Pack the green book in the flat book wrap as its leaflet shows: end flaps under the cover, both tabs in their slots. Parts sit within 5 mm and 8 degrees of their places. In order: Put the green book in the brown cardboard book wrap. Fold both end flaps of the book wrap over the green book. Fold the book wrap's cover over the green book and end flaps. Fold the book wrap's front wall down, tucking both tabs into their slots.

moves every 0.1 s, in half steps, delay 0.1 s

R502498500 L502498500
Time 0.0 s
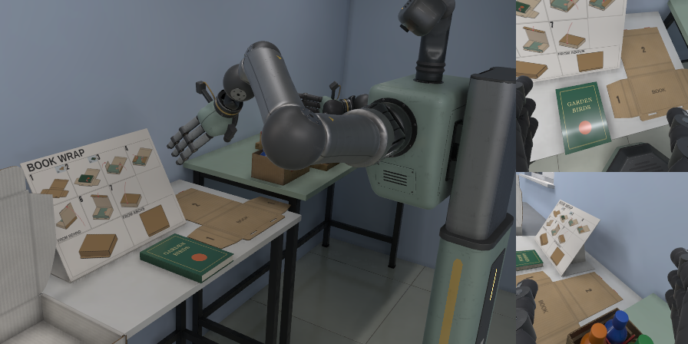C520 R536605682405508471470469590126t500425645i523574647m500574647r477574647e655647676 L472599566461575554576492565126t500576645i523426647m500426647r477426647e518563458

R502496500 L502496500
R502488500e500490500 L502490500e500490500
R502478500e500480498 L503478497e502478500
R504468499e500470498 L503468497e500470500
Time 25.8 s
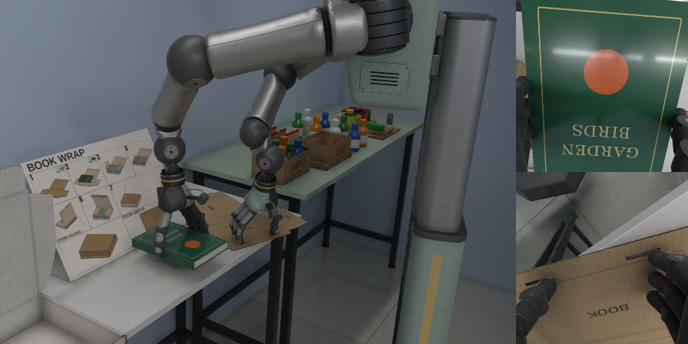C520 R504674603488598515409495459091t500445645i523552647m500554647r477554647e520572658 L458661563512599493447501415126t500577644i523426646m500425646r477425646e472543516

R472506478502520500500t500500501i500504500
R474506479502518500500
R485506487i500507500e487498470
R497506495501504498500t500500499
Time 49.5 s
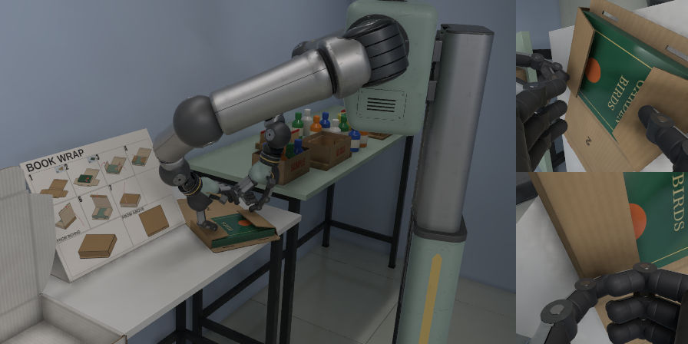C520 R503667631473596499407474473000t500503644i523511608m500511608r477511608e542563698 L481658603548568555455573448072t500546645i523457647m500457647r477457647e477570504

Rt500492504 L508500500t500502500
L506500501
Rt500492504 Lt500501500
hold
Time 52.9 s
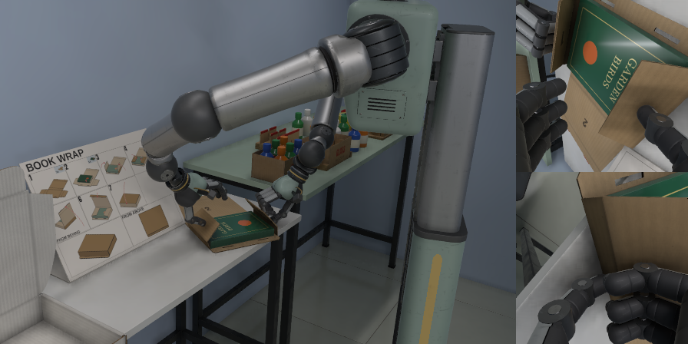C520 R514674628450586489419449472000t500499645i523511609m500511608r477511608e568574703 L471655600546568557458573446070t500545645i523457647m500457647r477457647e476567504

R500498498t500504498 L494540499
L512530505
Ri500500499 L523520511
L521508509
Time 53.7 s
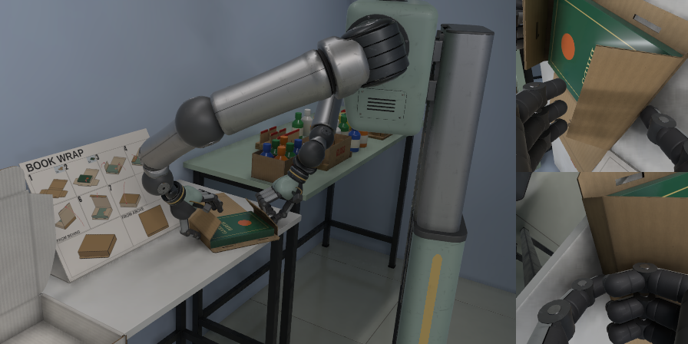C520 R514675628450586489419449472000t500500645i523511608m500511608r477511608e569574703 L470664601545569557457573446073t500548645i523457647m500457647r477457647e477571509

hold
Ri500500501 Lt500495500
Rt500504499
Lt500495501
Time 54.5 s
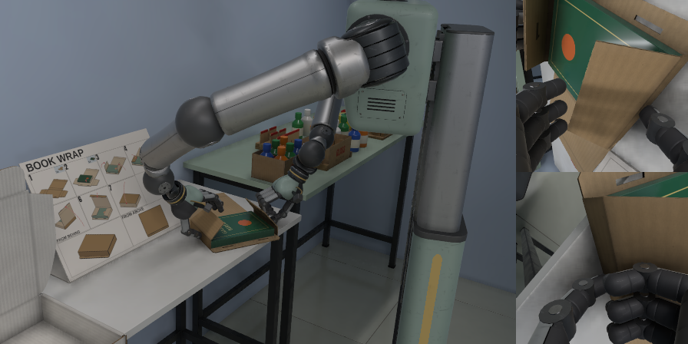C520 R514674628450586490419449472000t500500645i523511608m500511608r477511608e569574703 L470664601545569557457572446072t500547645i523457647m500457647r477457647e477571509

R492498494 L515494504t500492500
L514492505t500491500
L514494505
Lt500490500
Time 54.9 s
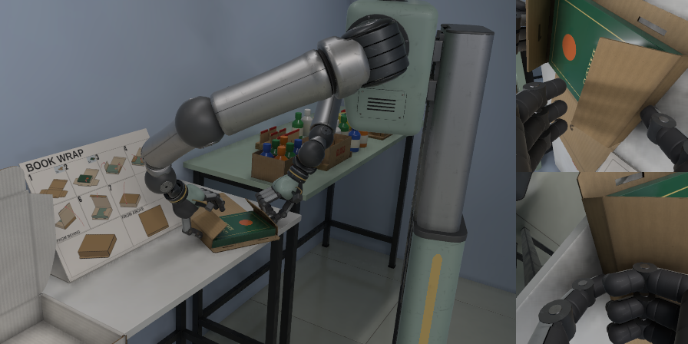C520 R514674628450586490419449472000t500500645i523511608m500511608r477511608e568574703 L471663601545569557457572446073t500548645i523457647m500457647r477457647e477571508

Lt500489500
Lt500488500
R497498497 L504496501
R505496503500500498500 L492496494t500487500
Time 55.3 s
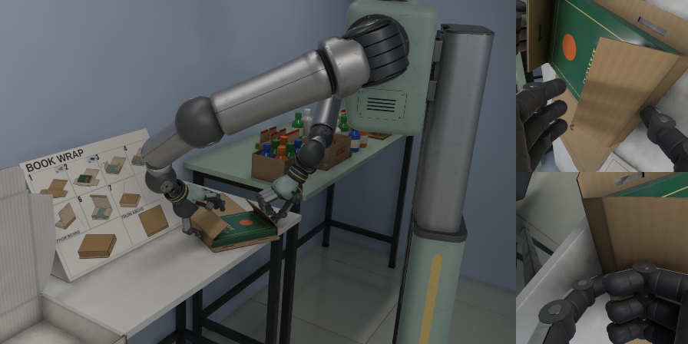C520 R514674628450586490419449472000t500500645i523511608m500511608r477511608e568574703 L471663601545569557457572446073t500548645i523457647m500457647r477457647e477571508

R509486510502500493500i500501500 L482490486t500488499
R506466517505500486500e489462515 L484476483t500491499
R501454520505502480500t500499500e475454514 L492464485t500495499
R490456519507502478500t500497501e456464505 L504464491t500499500
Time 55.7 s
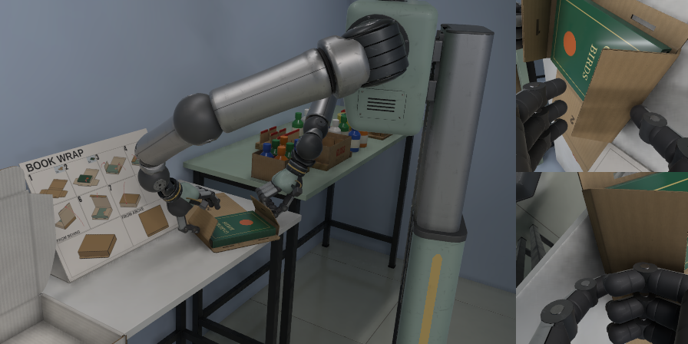C520 R515670631456589491415456471000t500503644i523511608m500511608r477511608e568569705 L468660599546568557457573447062t500537645i523457647m500457647r477457647e476569507

R479462515507500478500 L515466494t500504500
R470468513509500479500 L522470499t500507500
R463480507510502481500 L532482507t500508500
R454494497509502486500 L542496512t500507500e502504493
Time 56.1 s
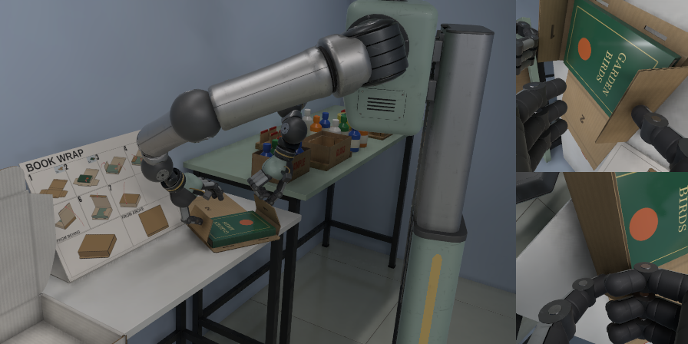C520 R510662634470595496410470469000t500500645i523512608m500511608r477511608e558563705 L471653598546568557457573446065t500540645i523457647m500457647r477457647e476566502

R456510488 L542512512t500506500e504510501
R464518486 L533520508
R474522488498500500500 L527522508
R483520490 L518520506t500503501
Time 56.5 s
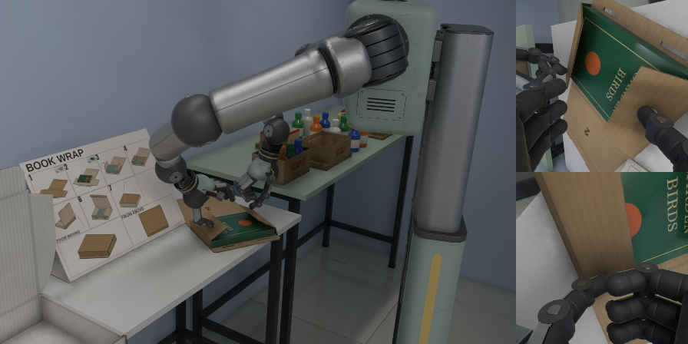C520 R501665631474597499408475469000t500500645i523512608m500511608r477511608e545565698 L479656601546568557457573446070t500545645i523457647m500457647r477457647e476568501

R490512494 L511512503
R495506497
R500502498
Lt500501500
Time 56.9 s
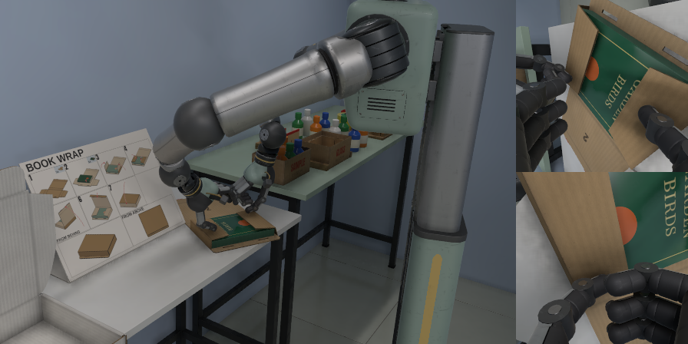C520 R499667631474597498408475470000t500500644i523512608m500511608r477511608e544567697 L480658602546568557457573446071t500546645i523457647m500457647r477457647e477570502

L502500500t500504500i500498500m500497500r500497500
L508500500506500509500i500497500
Rt500499501 L516500498511500520500i500498500r500498500
L520500497512498526500t500507500i500496500m500496500r500496500
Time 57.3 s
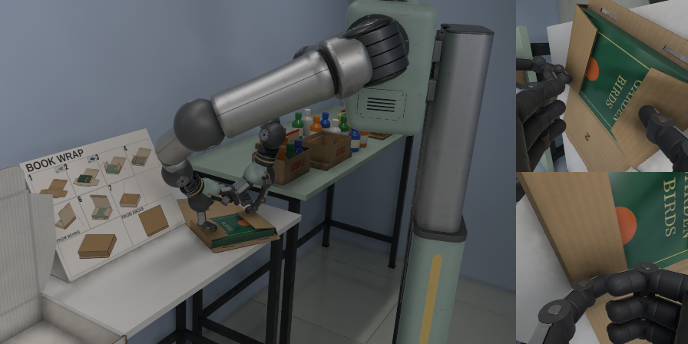C520 R499667631474597497408474470000t500501644i523512608m500511608r477511608e544567697 L481658602542569558454572448074t500547645i523455647m500455647r477455647e478571500

L520500497513498528500t500506500i500498500m500498500r500498500
L520500497513500528500t500509499i500495500m500495500r500495500
L522502497513500528500t500506499i500498500m500498500r500499500
L522504497513500528500t500509499i500495500m500495500r500496500
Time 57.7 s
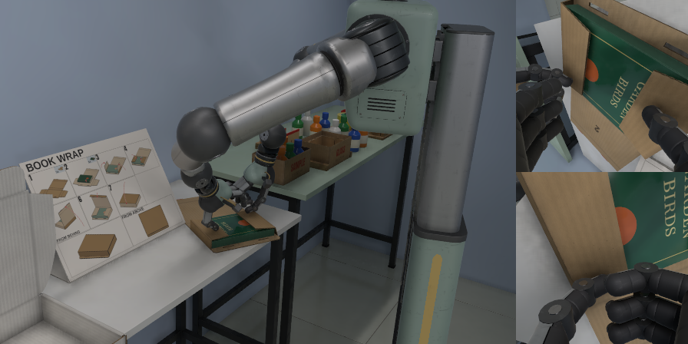C520 R499667630474596498408474470000t500501645i523512608m500511608r477511608e544567697 L485658602527571565439565454081t500551645i523452647m500452647r477452647e480572491

Rt500498502 L522506497515500527500t500506499i500499500m500499500r500499500
L522508497515500527500t500509499i500496500m500496500r500495500
L522510497512500526500t500505500i500499500m500499500r500499500e517516477
L522510497512498526500t500507500i500496500m500496500r500496500
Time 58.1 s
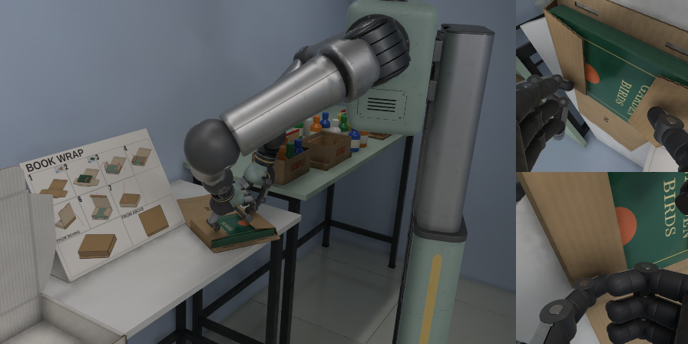C520 R499667630474596498408474470000t500501645i523512608m500511608r477511608e544567697 L489659602511569572426554460090t500556644i523449647m500449647r477449647e484576484

L522512497512498526500t500509500i500494500m500494500r500494500
L520516499507498527500t500510499i500493500m500493500r500492500
Rt500497501 L516520500499494531500r500494500
L513524501495492532500t500507499
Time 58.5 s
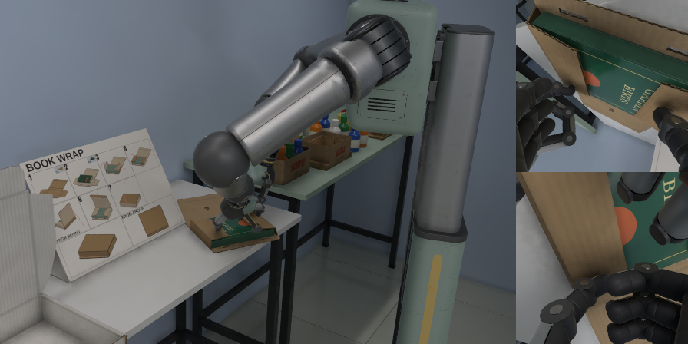C520 R499667630474596498408474470000t500501645i523512608m500511608r477511608e544567697 L492661602495565575416539461101t500562644i523443647m500443647r477443647e489580479

R502500500 L510524500495492530500t500505499i500500499m500500499r500501500
R512488505499500502500 L506522499495492524500t500507499i500498500m500498500r500499500
R525476510498500507500 L506520499496494515500m500499500
R545484514496500515500 L505520497496496509500t500509499i500496500m500497500r500497500
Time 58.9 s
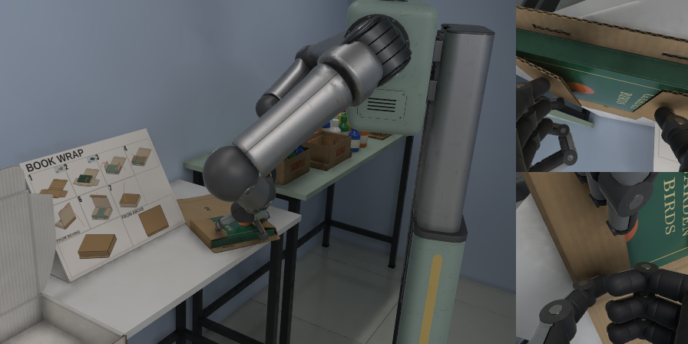C520 R501665631472596497409473470000t500500645i523512608m500511608r477511608e545566698 L493664603477565573412518456105t500563644i523441647m500441647r477442647e493587481

R558502511493498520500t500500499i500499500 L503522495496498507500t500507499m500498500
R555518505491498523500t500501499 Li500498500
R543528500493500522500 L501518494t500504499i500498500
R526536496495500520500e562526501 L501518494498500499500t500503500
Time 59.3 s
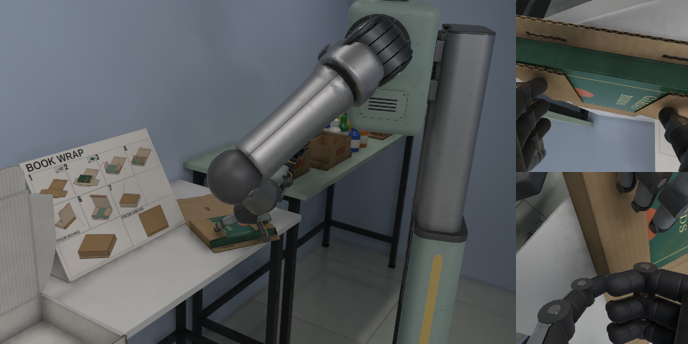C520 R512667633459591492414459471000t500499645i523511608m500511608r477511608e564565706 L494665603473564572412513455111t500567644i523440646m500439647r477439647e494589483

R512538491496500517500 Lt500502500
R501530487497500513500 Lt500501500i500498500
R491516488
R489506490 L501518494498500499500t500500501i500498500
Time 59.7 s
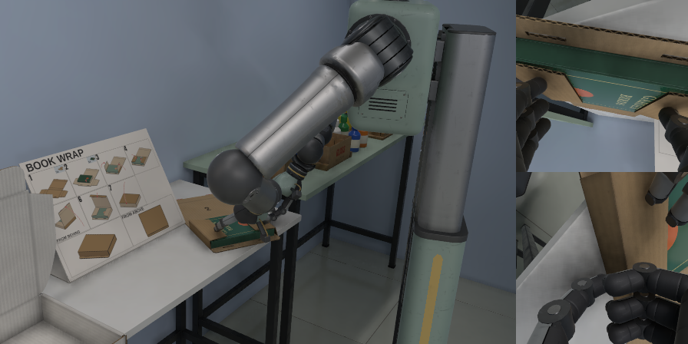C520 R514674631450586490418450472000t500499645i523511608m500511608r477511608e572571705 L494665603473564571412513455111t500567644i523439646m500439647r477439647e494589483

Lt500499500
hold
Lt500498500
Rt500501500 L503518495
L505518497t500497501
R499500496 L508518498i500499501
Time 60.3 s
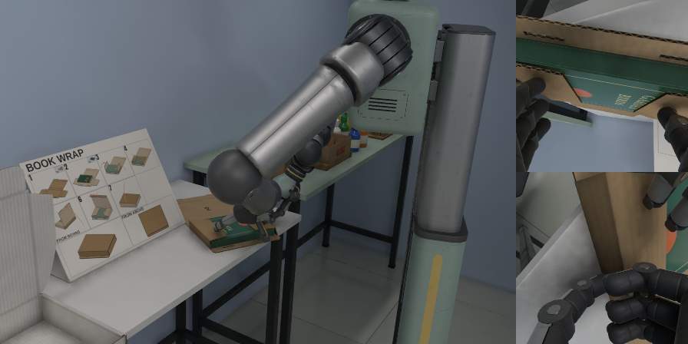C520 R513674631450586490419449472000t500499645i523511608m500511608r477511608e571573704 L493665603472565571412513454109t500566644i523438646m500439647r477439647e494589483

L512518499t500497501
R497500497 L515518501t500496501
L515518503t500495501
Rt500502500 L517518504t500494501m500499500r500499500
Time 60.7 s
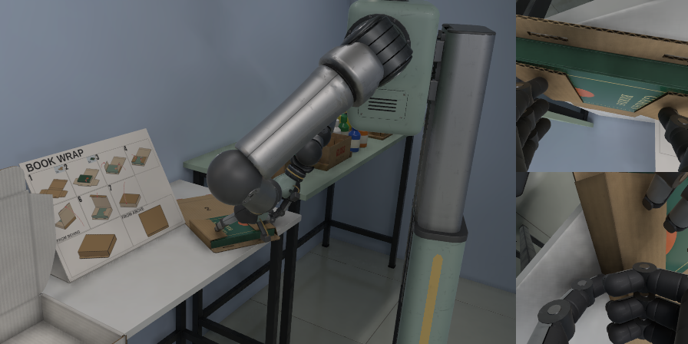C520 R513674631450586490419449472000t500499645i523511608m500511608r477511608e571573704 L494665603473565571412513455110t500567644i523441647m500439647r477439647e494589483

R497500495 L517518504i500495500
R495500495 L517520504t500494501e502510516
Rt500502499 L513520503497500503500i500492499
Lt500495502i500491499
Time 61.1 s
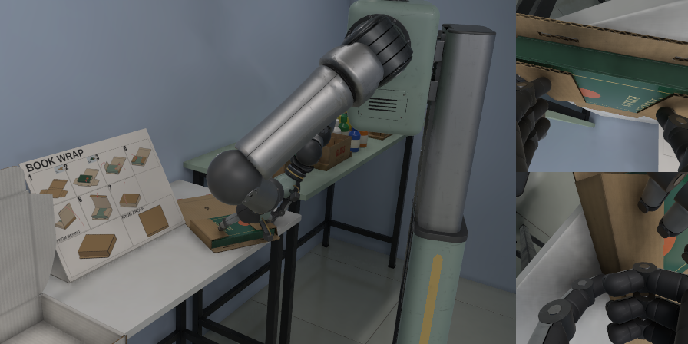C520 R513674631450586490418450472000t500499646i523511608m500511608r477511608e571573704 L496665604474565572412515455108t500564645i523442648m500438647r477438647e494589484

Li500492499
Rt500503499 L508518498i500494499
Rt500504498
Lt500496501
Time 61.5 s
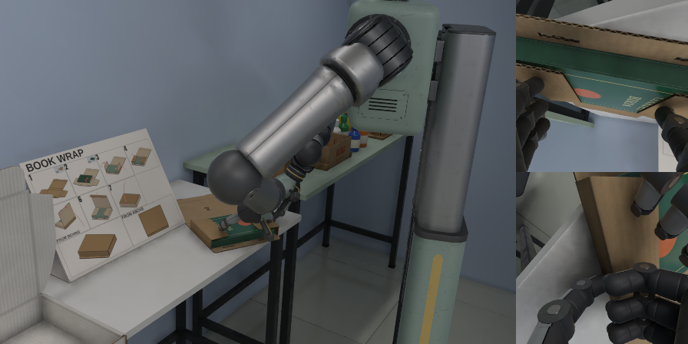C520 R513674631450586490418450471000t500498646i523511608m500511608r477511608e571573704 L496665605472565571412513454108t500563645i523436647m500438647r477438647e494590484

Li500497499
Rt500505498
R496494501500498500500 Li500498499
R499480515501494494500 Li500499500
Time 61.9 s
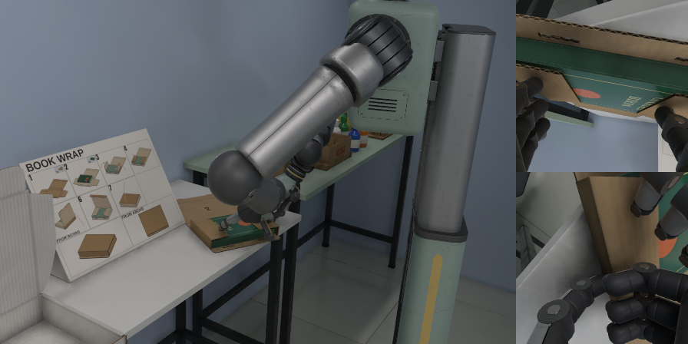C520 R513674631450586490418450471000t500499646i523511608m500511608r477511608e571573704 L496665605472565571412513454108t500563645i523436646m500438647r477438647e494590485

R494464528503490485500t500506498 Lt500497500
R483452539503482479500t500505498e478438520 Li500500501
R470448544505474478500e465438517
R461456544505472480500t500502498 Li500501500
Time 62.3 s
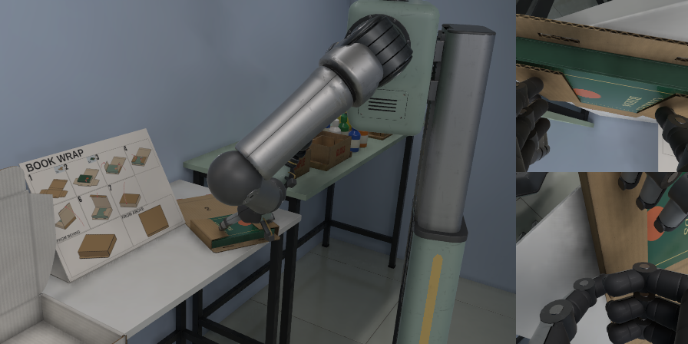C520 R510666637461591486417459461000t500502645i523511608m500511608r477511608e570564707 L496665605472565571412513454108t500564645i523436646m500438647r477438647e494590485

R459466543506470482500t500498500 Li500502500
R456476538507468486500t500497501 Lt500496501i500503500
R451484535506466490500
R448492531504466493500t500498501 Li500504501
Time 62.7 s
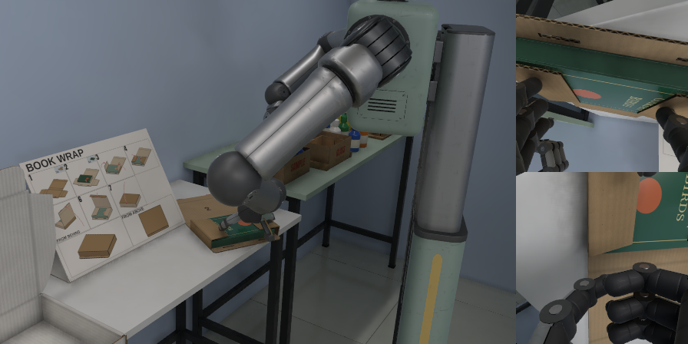C520 R501660645475595483425470441000t500502644i523511608m500511608r477511608e563556708 L496666605472565571412513454108t500564645i523435646m500438647r477438647e494591485

R448496531505466495500
R448500531505466495500 Lt500495501i500505502
R448502531505466497500e449488484
R447504536505464497500e446490480 Li500506502
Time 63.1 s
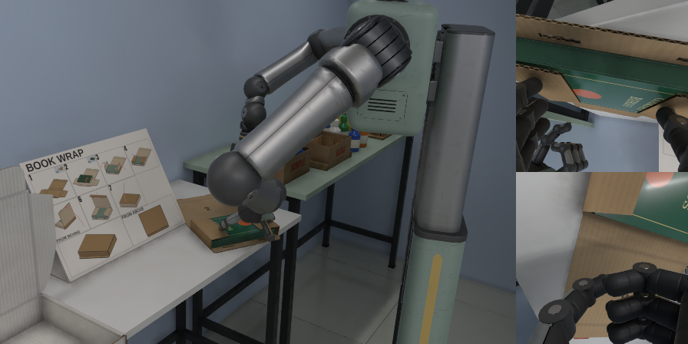C520 R489659652484597481441475423000t500501645i523511608m500511608r477511608e554555706 L496666605472565571412513454109t500564645i523436646m500438647r477438647e494591485

R448506539507464496500 Li500506502
R448508541507466496500 Lt500494502i500507502
R449512545508466498500
R450514549508466498500 Li500508502
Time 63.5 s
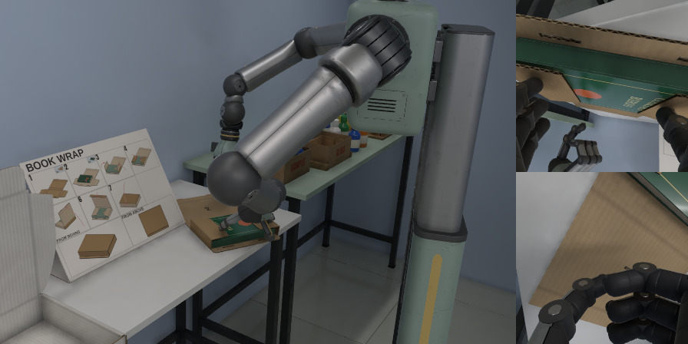C520 R478661660492598482464480409000t500501645i523511608m500511608r477511608e543553701 L496665605472565571412513454109t500564645i523436646m500438647r477438647e494590485

R449518553508466498500
R447522554508466498500 Li500509502
R448524556508466500500 Lt500493501
R452522555508468500500
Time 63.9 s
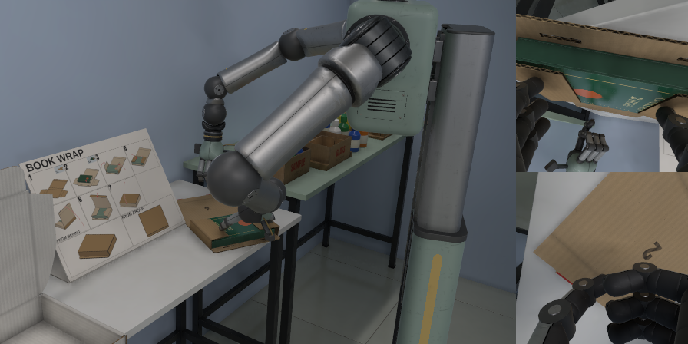C520 R466666672498599486489486402000t500501645i523511608m500511608r477511608e531554694 L496665605472565571412513454109t500564645i523436646m500438647r477438647e494590485

R458522549508472500500 Li500509502
R471524534506480501500 Li500510502
R486528518504488499500
R495532505
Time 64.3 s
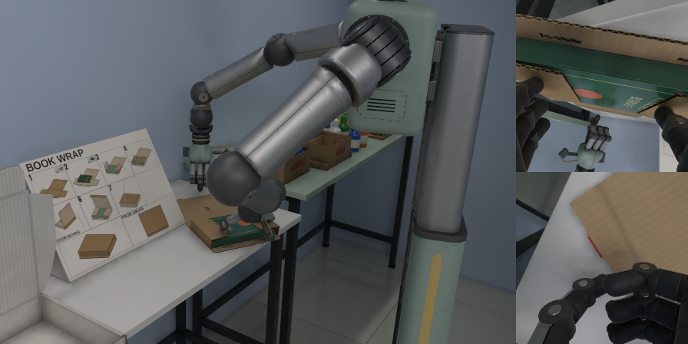C520 R458671681500600490507490401000t500501645i523511608m500511608r477511608e521557683 L496665605472565571412513454107t500563645i523436646m500438647r477438647e494590485

R501526494 Li500510502
R505514486 Lt500495501i500510502
R509508477t500498502 Li500511502
R510506475500500500500t500497502 Lt500496501
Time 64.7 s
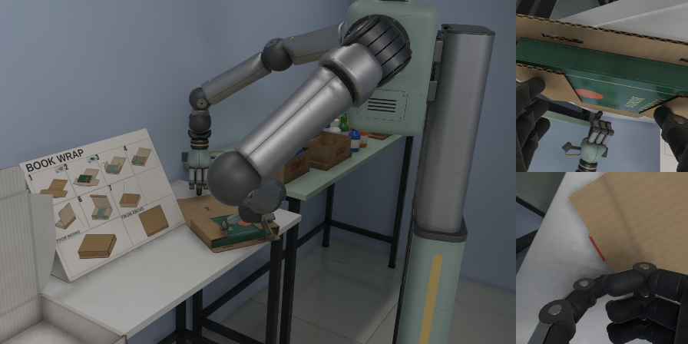C520 R458675680500600491508491401000t500502643i523511608m500511608r477511608e519560679 L497665605473564571412514454107t500562645i523438647m500438647r477438647e494590485

R511506477
Rt500497502
Rt500499502
Lt500497501
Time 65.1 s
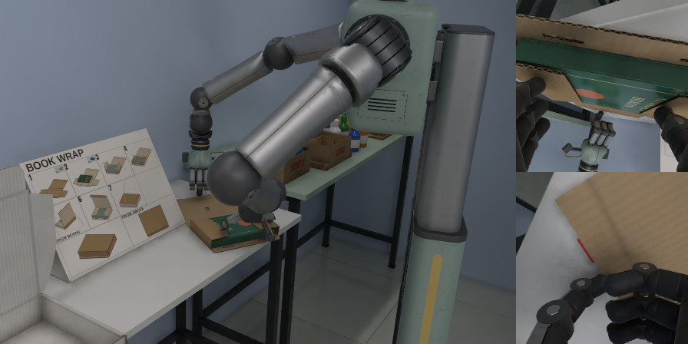C520 R458674678499600491508492401000t500499645i523511608m500511608r477511608e520559681 L497665605473564571412514454107t500562645i523438647m500438647r477438647e494590485

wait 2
Rt500501501 L503514495494502508500
L503512495493502512500t500498501m500499500r500499500
L502512493493500512500i500509502
L500514492493500512500t500503500i500507502m500497500r500497500
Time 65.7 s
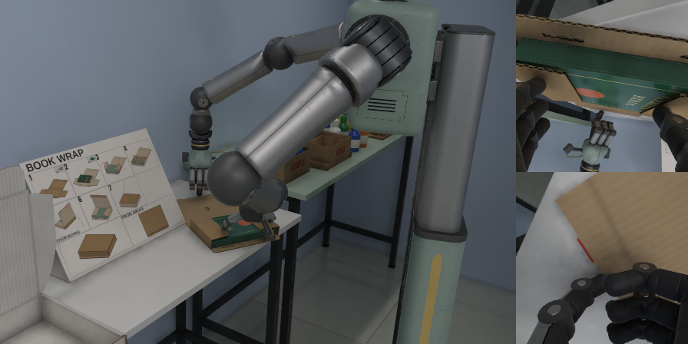C520 R458674678500600491508492401000t500499646i523511608m500511608r477511608e520559681 L497665605471564571412511454105t500561646i523438646m500438647r477438647e494591485

Rt500501500 L498514490t500504499i500506502
L496516491t500505499i500505502
L494516491t500508499i500503503m500497500r500497500
L493516489t500507499m500499500r500499500
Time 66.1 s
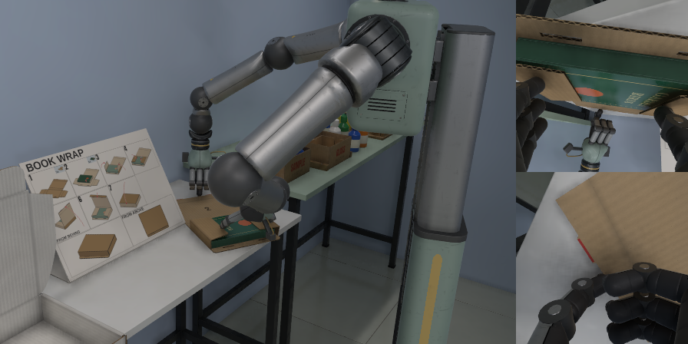C520 R458674678499600491508492401000t500499645i523511608m500511608r477511608e520559681 L497665605470564570412509454110t500563646i523437647m500435647r477436647e495591485

Rt500502500 L496518491495502505500t500509498i500503502m500497500r500497500
L496520493496502501500t500507498i500504502
L496520493498500499500i500504502
L498520492498500499500t500503499i500504502
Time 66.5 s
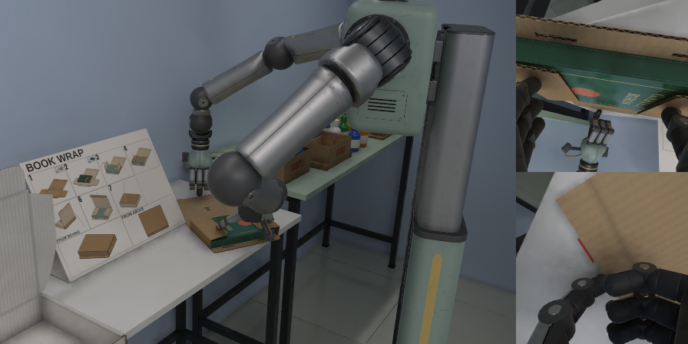C520 R458674678499600492508492401000t500499645i523511608m500511608r477511608e520559681 L496665604470564571412510454120t500570645i523434647m500433647r477433647e494590484

L500518492496502501500
Lt500500501i500504501
hold
Lt500499501i500504500
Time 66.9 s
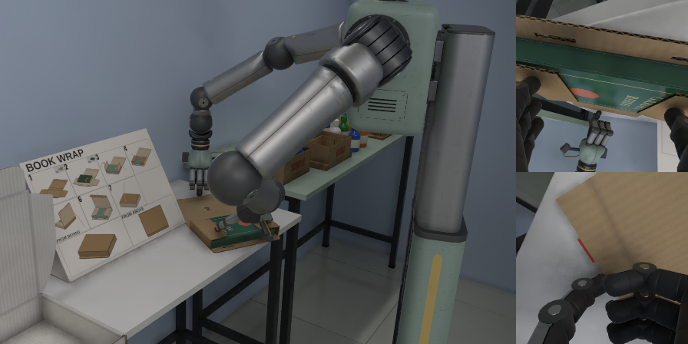C520 R458674678499600492508492401000t500500645i523511608m500511608r477511608e520559681 L495665604472564571412512454123t500573644i523433648m500432647r477432647e494590484

R509508487
R509496487 Lt500498501
R509484487t500503499e502484508 Li500504501
R510474489e503478512 Lt500498501i500504501
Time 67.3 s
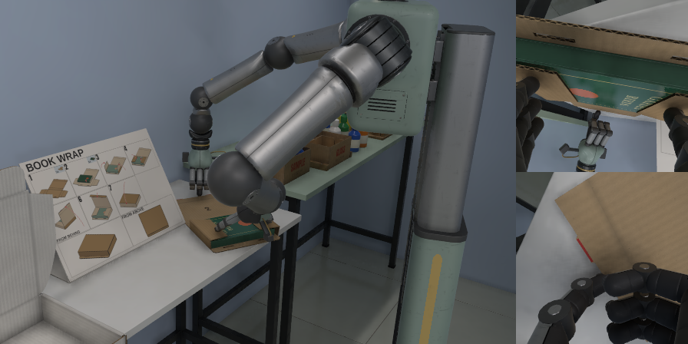C520 R458674678500600491508491401000t500498647i523511608m500511608r477511608e520559681 L495665604471565571412512453123t500572645i523432647m500432647r477432647e495590484

R509462487 Lt500498501
R509452486
R510444483t500508497 Lt500498500
R515436476t500509496 Lt500497500
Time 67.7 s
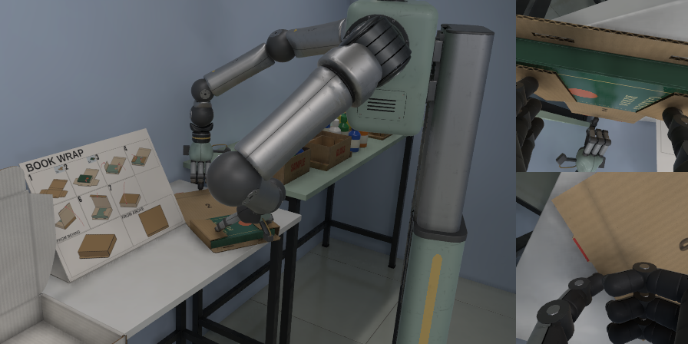C520 R459668677500600491508491401000t500495648i523511608m500511608r477511608e522553685 L495665604471565571412511454122t500571645i523431646m500432647r477432647e494590484

R518434471
R521436466t500511495 Li500506502
R522444464t500512494 Lt500497501
R520454464t500513493
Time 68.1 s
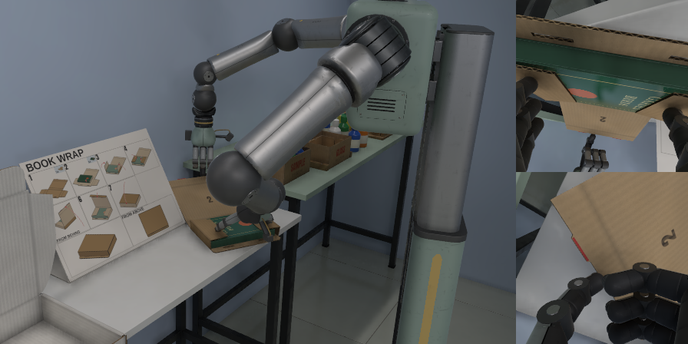C520 R461652673499600492508492401000t500494649i523511608m500511608r477511608e526545691 L495666604471565571412512454122t500571644i523431646m500432647r477432647e494590484

R519466467t500514492 Lt500496502
R517476469t500514492 Li500507502
R516484471t500515491e498488500
R513490476t500514492 Lt500495502
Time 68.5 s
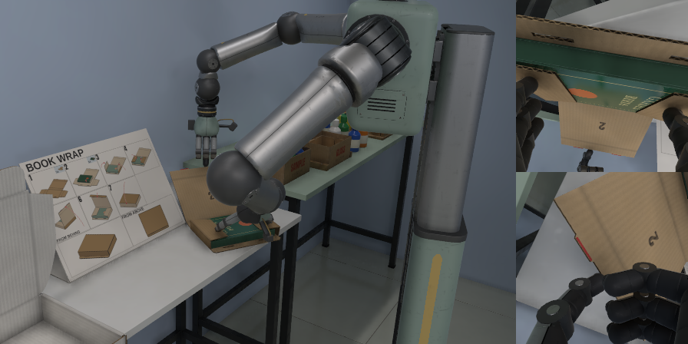C520 R464644668499600492508492401000t500497646i523511608m500511608r477511608e528541694 L495665604472565571412512454122t500571644i523431646m500432647r477432647e494590484

R510494481t500514492
R505492486
R499492494 Lt500495502i500508503
R487494513t500505498 Lt500494502
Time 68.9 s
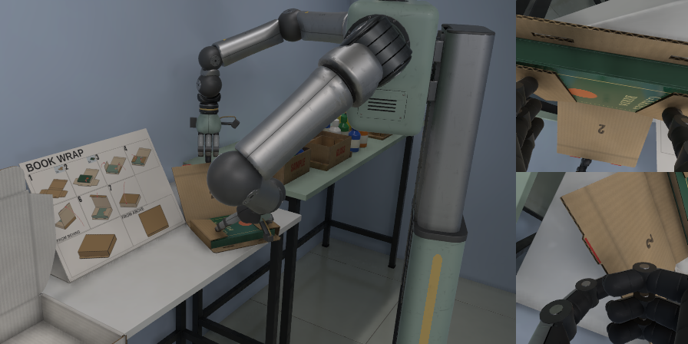C520 R466641666500600491508491401000t500505641i523511608m500511608r477511608e529539694 L495665604471565571412511454122t500571645i523431646m500432647r477432647e494590484

R477506534
R473536550 Lt500494501
R473566552t500493505
R478588544t500491505 Li500509502
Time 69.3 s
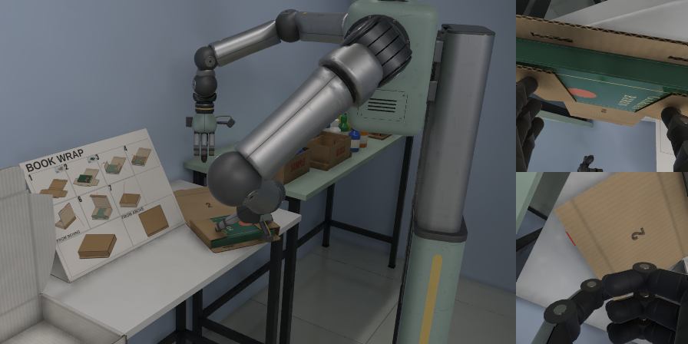C520 R461644672500600491508491401000t500510639i523511608m500511608r477511608e527541692 L495665604471565571412511454121t500570645i523431647m500432647r477432647e494590484

R484592529t500491505
R492592516t500494503 Li500510502
R497578505
R501560498
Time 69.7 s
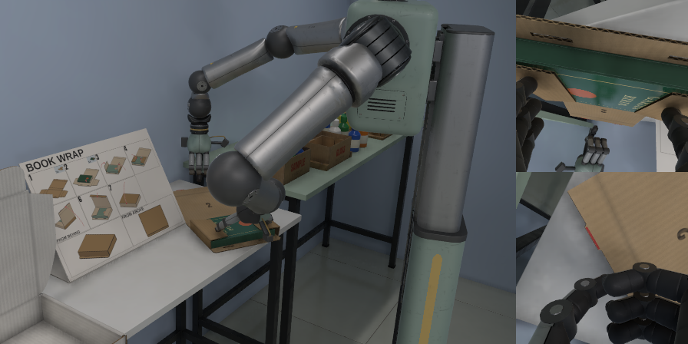C520 R458664680501600490508490401000t500502644i523511608m500511608r477511608e521553684 L495665604471565571412511454121t500570645i523430646m500432647r477432647e494590484

R503542497 Li500511503
R502522500
Lt500494502
Li500511503
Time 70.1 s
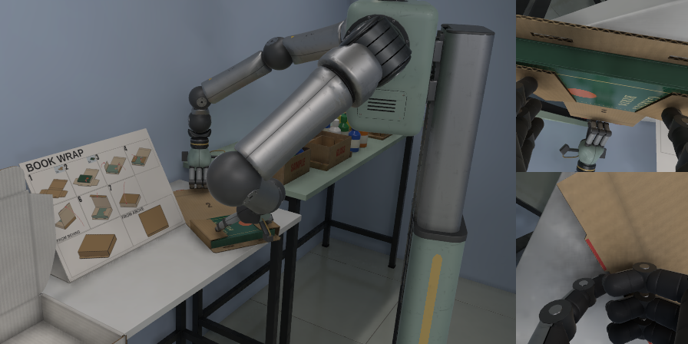C520 R458674679501600491508491401000t500501645i523511608m500511608r477511608e519560680 L495665604471565571412511454121t500570644i523431646m500432647r477432647e494590484

R502498500 Li500512503
R504496493
R512492481
R518480471 Li500512503
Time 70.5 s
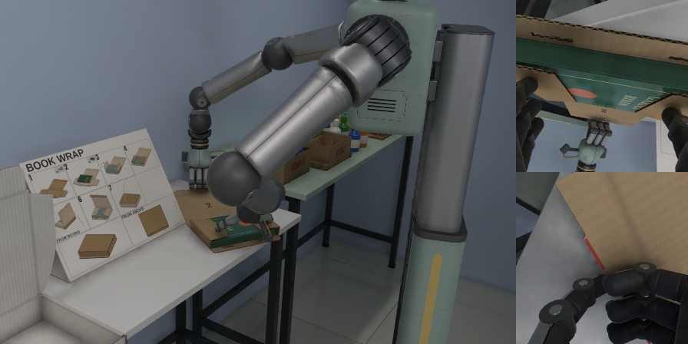C520 R458674679500600491508491401000t500501645i523511608m500511608r477511608e519559680 L495665604471565571412512454121t500570645i523431646m500432647r477432647e494590484

R519456469e515464529 Lt500493502
R519434469 Li500513503
R520418464498500499500
R525410457496500499500
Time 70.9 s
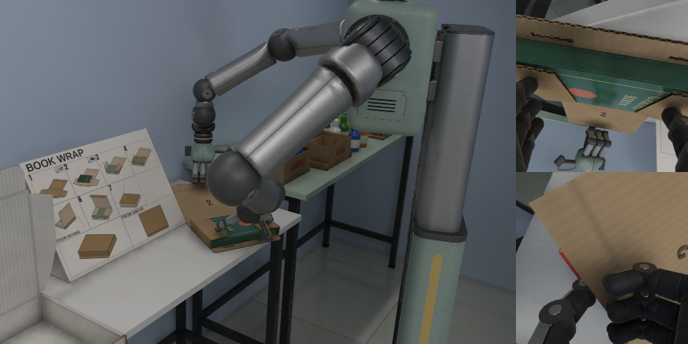C520 R461665673500600491508491401000t500500645i523511608m500511608r477511608e523552687 L495665604471565571412512454121t500570645i523431646m500432647r477432647e494590484

R528412454494500499500
R530416447489500498500
R533424441485500497500 Lt500492503i500513503
R537430431483498498500
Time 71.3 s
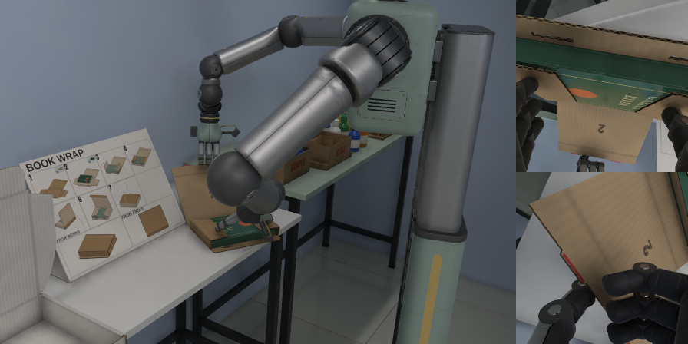C520 R467646663500599486508486401000t500499646i523511608m500511608r477511608e530543695 L495665604471565571412512454121t500570645i523431646m500432647r477432647e494590484

R541444424479496497500t500501499e525484517
R544454417476496495500e517490512
R545466415474494496500t500502498e515500511 Li500513504
R545480415472492496500
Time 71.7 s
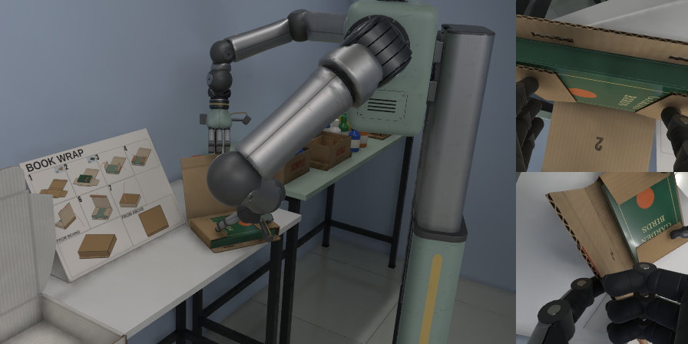C520 R475634648502597474510474404000t500499646i523511608m500511608r477511608e536539699 L495665604471565571412511454121t500570645i523432646m500432647r477432647e494590484

R543496413472492496500t500503498
R536514419477492497500 Lt500493502i500513503
R526538430483490498500
R509560453492490500500t500501500
